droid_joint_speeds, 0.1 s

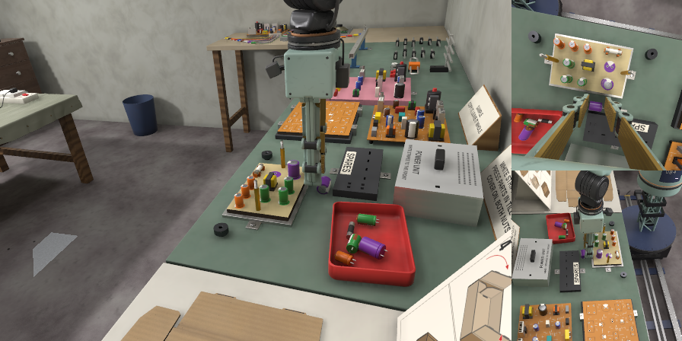R joints 41 52 97 0 31 -132, 651 -532 51, 0 0 -100, 100 2 0, 41. Torso joints 160. Camera -7 -660 417, 82 32 -48, 32 -94 -9

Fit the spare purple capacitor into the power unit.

[0.00, 0.03, 0.01, 0.00, -0.05, 0.01, 0.76, 0.000]
